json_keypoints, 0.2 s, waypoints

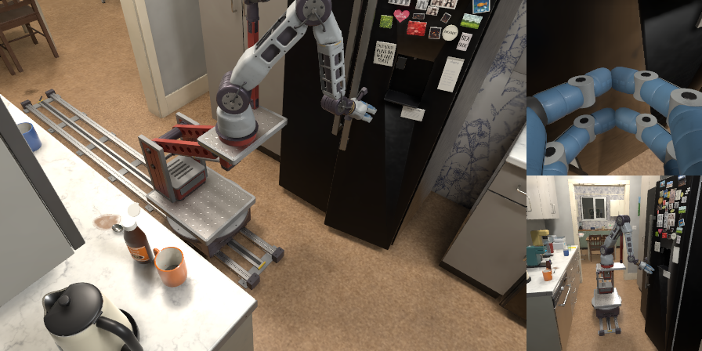R 646 421 956, 25 82 -51, 96 -29 0, 0, tips 18 -7 143, 18 4 144, -18 6 143, -18 -5 143. Base. Camera 1125 -865 1897, -44 54 -71, 77 64 0
{"arm": {"points": [615.2, 322.3, 1016.8, 636.1, 424.0, 955.9, 655.2, 418.2, 956.0], "thumb": [18.4, -7.5, 143.1], "index": [18.4, 3.7, 144.1], "middle": [-18.4, 6.1, 143.4], "ring": [-18.4, -5.1, 143.3]}, "base": [0.0, 0.0, 0.000]}

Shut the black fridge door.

{"arm": {"points": [605.8, 355.5, 1016.8, 624.9, 457.6, 955.9, 644.1, 452.1, 956.0], "thumb": [18.4, 16.5, 129.1], "index": [18.4, -29.2, 120.1], "middle": [-18.4, -26.9, 120.4], "ring": [-18.4, 27.9, 120.3]}, "base": [0.1, 0.1, 0.000]}
